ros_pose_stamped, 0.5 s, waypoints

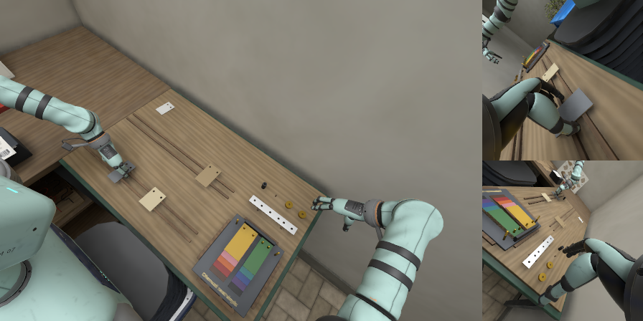R 554 -382 1025, 0 0 -100, 0 100 0, 81, tips 13 -10 103, 18 89 104, 3 90 105. L 297 254 877, 0 -1 -100, 0 100 -1, 35, tips 13 -7 105, 13 -72 105, 5 -36 62. Base. Camera 220 -240 1599, 47 24 -85, 61 -79 11
right_pose: {position: {x: 0.5540, y: -0.3821, z: 1.0254}, orientation: {x: 0.000, y: 1.000, z: 0.000, w: 0.001}}
right_gripper: {position: 0.0806}
right_thumb: {thumb_x: 0.0127, thumb_y: -0.0105, thumb_z: 0.1033}
right_index: {index_x: 0.0178, index_y: 0.0891, index_z: 0.1042}
right_middle: {middle_x: 0.0034, middle_y: 0.0897, middle_z: 0.1053}
left_pose: {position: {x: 0.2973, y: 0.2537, z: 0.8770}, orientation: {x: 0.000, y: -1.000, z: 0.007, w: 0.001}}
left_gripper: {position: 0.0350}
left_thumb: {thumb_x: 0.0126, thumb_y: -0.0065, thumb_z: 0.1045}
left_index: {index_x: 0.0128, index_y: -0.0718, index_z: 0.1053}
left_middle: {middle_x: 0.0055, middle_y: -0.0365, middle_z: 0.0625}
base: {forward: 0.0000, left: 0.0000, turn_left: 0.000}

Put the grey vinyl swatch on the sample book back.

right_thumb: {thumb_x: 0.0126, thumb_y: -0.0103, thumb_z: 0.1033}
right_index: {index_x: 0.0178, index_y: 0.0890, index_z: 0.1043}
right_middle: {middle_x: 0.0034, middle_y: 0.0896, middle_z: 0.1053}
left_pose: {position: {x: 0.2973, y: 0.2535, z: 0.8736}, orientation: {x: 0.000, y: -1.000, z: 0.007, w: 0.000}}
left_gripper: {position: 0.0231}
left_thumb: {thumb_x: 0.0126, thumb_y: -0.0167, thumb_z: 0.1045}
left_index: {index_x: 0.0127, index_y: -0.0617, index_z: 0.1053}
left_middle: {middle_x: 0.0047, middle_y: -0.0364, middle_z: 0.0622}
base: {forward: -0.0001, left: 0.0000, turn_left: 0.000}
